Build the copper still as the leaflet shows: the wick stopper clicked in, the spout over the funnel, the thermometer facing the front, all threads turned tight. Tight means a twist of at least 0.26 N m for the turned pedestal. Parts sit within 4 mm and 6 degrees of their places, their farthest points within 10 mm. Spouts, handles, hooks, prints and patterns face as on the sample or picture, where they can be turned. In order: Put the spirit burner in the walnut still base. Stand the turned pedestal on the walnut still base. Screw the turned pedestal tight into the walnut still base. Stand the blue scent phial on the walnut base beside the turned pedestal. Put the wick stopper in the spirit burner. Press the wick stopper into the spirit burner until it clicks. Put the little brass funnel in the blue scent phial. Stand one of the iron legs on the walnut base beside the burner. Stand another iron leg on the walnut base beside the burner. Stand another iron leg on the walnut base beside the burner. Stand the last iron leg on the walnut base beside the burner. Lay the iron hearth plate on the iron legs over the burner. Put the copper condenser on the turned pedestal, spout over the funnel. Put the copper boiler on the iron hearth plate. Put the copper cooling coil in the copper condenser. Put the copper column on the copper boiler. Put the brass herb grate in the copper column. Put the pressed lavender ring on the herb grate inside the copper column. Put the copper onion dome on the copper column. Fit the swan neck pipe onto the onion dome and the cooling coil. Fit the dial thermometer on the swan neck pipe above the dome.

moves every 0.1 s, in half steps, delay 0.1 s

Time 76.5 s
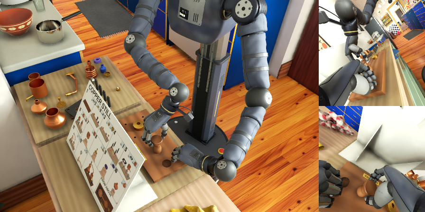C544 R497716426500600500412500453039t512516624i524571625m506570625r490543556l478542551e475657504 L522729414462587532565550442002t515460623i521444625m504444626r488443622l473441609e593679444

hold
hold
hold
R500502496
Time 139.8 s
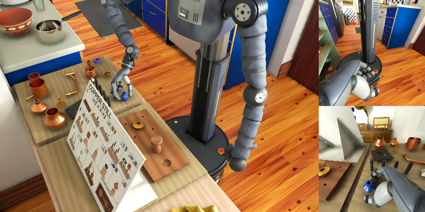C544 R457731507526580445409501459048t515515625i524578626m507578626r490542558l478540553e436656607 L602793465554579529548499413037t515479624i521428626m504427625r487427621l472425609e597689463

Rr500499504l500499503
Rl500500503
Rr500500502l500500502
hold
Rr500500502
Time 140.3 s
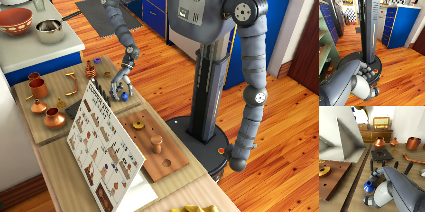C544 R457731507526580445409501459053t515513625i524581626m506581625r490541564l478539558e436656607 L602793465554579529548499413037t515479624i521428626m504427625r487427621l472425609e597689463

R499496503r500500502l501500501
R496480509
R493462516501500502500
R491452517505498504500l500500501
R492452514509494507500
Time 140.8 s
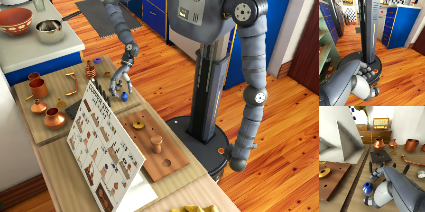C544 R456726509525580445409501459053t515513625i524581626m506581625r490541566l479539559e435652609 L602793465555579529548499413037t515479624i521428626m504427625r487427621l472425609e597689463

R496464505516488511500
R501476495524486516500
R504484488526484517500
R505488485526482517500
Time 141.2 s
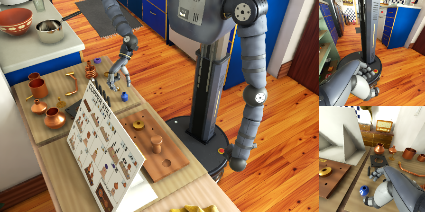C544 R455719510522588457412499453053t515513625i524581626m506581625r490541566l479539560e432647609 L602793465554579529548499413037t515479624i521428626m504427625r487427621l472425609e597689463

R505490485527482519500e484510458
R508492486526482520500e486514453
R508494486526482520500e489518451
R510500485527482519500e491522447
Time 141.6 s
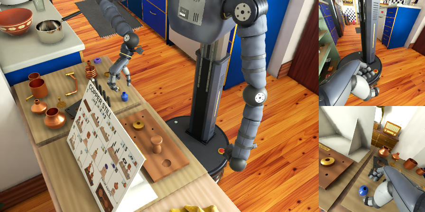C544 R456717508513597478419498441053t515513625i524581626m506581625r490541566l479539560e429649601 L602793465554579529548499413037t515479624i521428626m504427625r487427621l472425609e597689463

R510506485525484518500e495524445
R507510489522484517500
R504508495516490511500
hold
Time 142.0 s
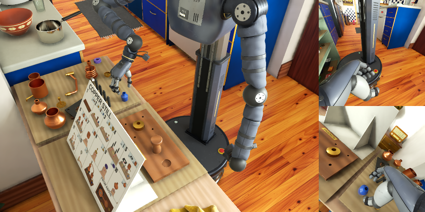C544 R457718506502600497428499431053t515513625i524581626m506581625r490541566l479539560e428654590 L602793465554579529548499413037t515479624i521428626m504427625r487427621l472425609e597689463

hold
R500498500
R502502499
R502518499t500505500i500498500m500498500l500500499
